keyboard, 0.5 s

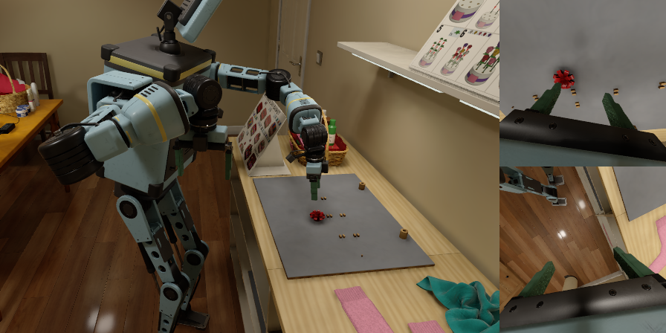R -101 436 845, 0 100 0, 99 0 -10, 110. L 255 656 1154, 13 99 -3, 26 0 97, 78. Base. Camera 1576, 1 44 90, 100 -3 0

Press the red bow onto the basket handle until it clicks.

L> f38 s48 k1 e9 l3
